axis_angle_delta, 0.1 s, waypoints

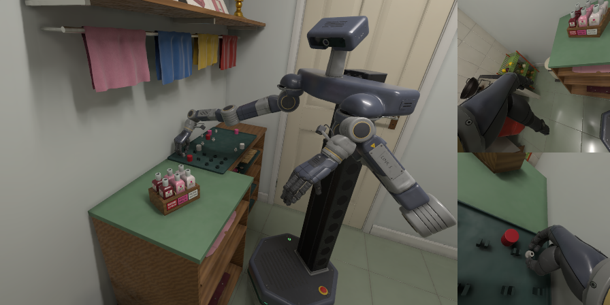R 573 -512 32, 0 0 -100, 82 57 0, 21, tips 15 30 124, 23 65 125, 6 66 125, -10 40 66, -22 39 59. L 293 293 264, 0 0 -100, -100 0 0, 96, tips 15 12 123, 21 -106 124, 4 -106 125, -13 -107 122, -28 -104 102. Base. Camera 677 765 678, -26 -85 -45, -96 28 4

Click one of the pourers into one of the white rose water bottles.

right position: 0.0 0.0 0.0; rotation: 0.20 -0.24 -0.95 0.3; gripper: 2.5; thumb: -0.1 -0.3 0.1; index: 0.0 0.1 0.0; middle: 0.0 0.1 0.0; ring: 0.0 0.0 -0.1; little: 0.0 0.1 -0.1
left position: 0.0 0.0 0.0; rotation: -0.83 0.56 0.06 0.2
base: 0.0 0.0 0.0
